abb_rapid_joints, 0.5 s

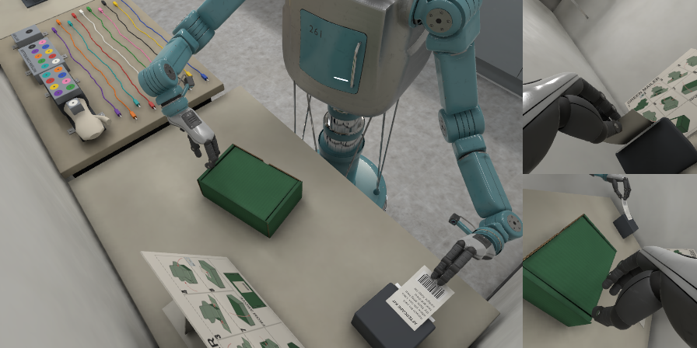R joints 60 25 -45 82 78 -77 -54, 541 -88 947, 14 4 -99, 0 100 5, 30, tips 15 24 124, 21 69 125, 4 69 125. L joints 1 19 43 71 133 -63 -110, 442 502 902, 92 -19 -34, -34 6 -94, 0, tips 15 -42 123, 21 -53 124, 4 -54 124. Torso joints 326. Base. Camera 864 460 1700, -40 -43 -81, -65 75 -8
T_ROB_R: MoveAbsJ [59.5,24.6,-45.4,81.5,77.8,-76.7,-54.0], vmax, fine, tool0;
T_ROB_R: g_MoveTo 29.8;
T_ROB_R: Set_thumb [15.2,24.3,123.9];
T_ROB_R: Set_index [20.9,69.0,125.1];
T_ROB_R: Set_middle [4.1,69.2,125.1];
T_ROB_L: MoveAbsJ [0.5,19.0,43.2,70.8,132.9,-63.4,-110.5], vmax, fine, tool0;
T_ROB_L: g_MoveTo 0.0;
T_ROB_L: Set_thumb [15.1,-42.0,123.5];
T_ROB_L: Set_index [20.8,-52.7,124.2];
T_ROB_L: Set_middle [4.0,-53.9,124.4];
Set_torso [325.7];
Set_base [0.0,0.0,0.0];

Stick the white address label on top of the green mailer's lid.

T_ROB_R: g_MoveTo 30.1;
T_ROB_R: Set_thumb [15.4,24.2,123.7];
T_ROB_R: Set_index [20.9,69.1,125.1];
T_ROB_R: Set_middle [4.1,69.4,124.9];
T_ROB_L: MoveAbsJ [-7.8,18.3,41.1,94.1,126.4,-49.1,-95.1], vmax, fine, tool0;
T_ROB_L: g_MoveTo 0.6;
T_ROB_L: Set_thumb [16.1,-51.3,120.0];
T_ROB_L: Set_index [20.3,-46.1,121.5];
T_ROB_L: Set_middle [4.1,-50.9,123.0];
Set_base [0.1,0.0,0.0];
